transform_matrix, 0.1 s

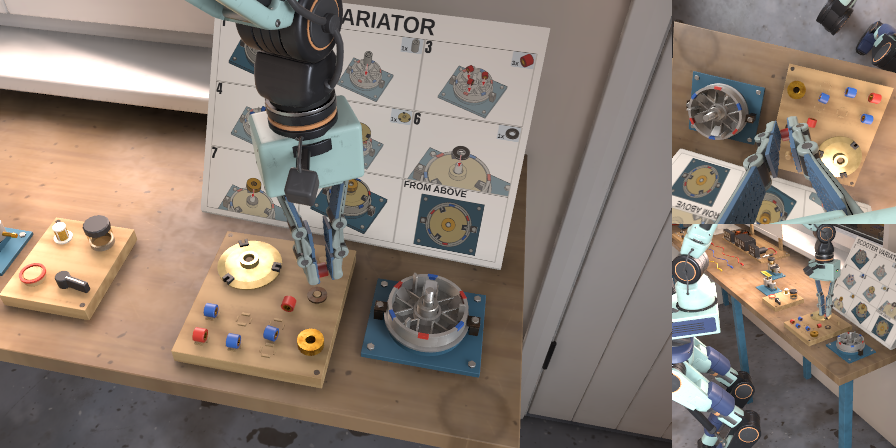R 479 -105 875, -2 -9 -100, -75 66 -5, 13. Camera 86 -389 1415, 59 40 -71, 55 -84 -1
matrix: -0.658 -0.753 -0.019 0.479 -0.748 0.657 -0.093 -0.105 0.083 -0.047 -0.995 0.875; gripper: 0.013

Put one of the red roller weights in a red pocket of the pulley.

matrix: -0.446 -0.895 -0.023 0.520 -0.882 0.444 -0.159 -0.149 0.152 -0.051 -0.987 0.871; gripper: 0.009
